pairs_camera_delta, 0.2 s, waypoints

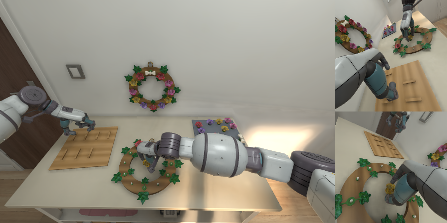R -104 253 703, -6 76 65, -75 -46 47, 27, tips 21 25 154, 22 90 155, 9 54 90. L -439 108 719, 0 79 62, -94 21 -27, 31, tips 24 -23 135, 24 -93 136, 8 -55 93. Base. Head 0 38. Camera 670, 0 -79 -62

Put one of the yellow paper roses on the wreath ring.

R: position x=-9 y=-33 z=-18 rotation rx=+0.0 ry=-0.2 rz=-0.1 grip=-2 thumb thumb_x=+0 thumb_y=+1 thumb_z=+0 index index_x=+0 index_y=-1 index_z=+0 middle middle_x=+0 middle_y=+0 middle_z=+1 | L: position x=+0 y=+0 z=+0 grip=-1 thumb thumb_x=+0 thumb_y=+0 thumb_z=+0 index index_x=+0 index_y=+0 index_z=+0 middle middle_x=+0 middle_y=+0 middle_z=+0 | base forward=+0 left=+0 turn_left=+0.0
